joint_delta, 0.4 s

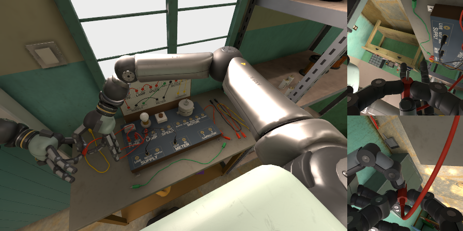R joints 90 20 -90 98 -49 25 -77, 444 149 232, -29 67 -68, -38 -74 -56, 11, tips 0 -19 145, 23 103 129, 0 10 147, -23 101 130. L joints 105 55 -123 98 -43 67 -40, 436 166 217, -46 -76 -45, 88 -34 -33, 6, tips 0 15 129, 23 -78 145, 0 -8 131, -23 -78 145. Torso joints 757. Base. Head -24 49. Camera 127 -30 660, 60 -27 -76, -41 -91 0

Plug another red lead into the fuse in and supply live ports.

R500500500500500500500489t500528485i500493506m500461472r500492506 L500500500500500500500494t500484490i500500500m500525480r500499500 B500500500
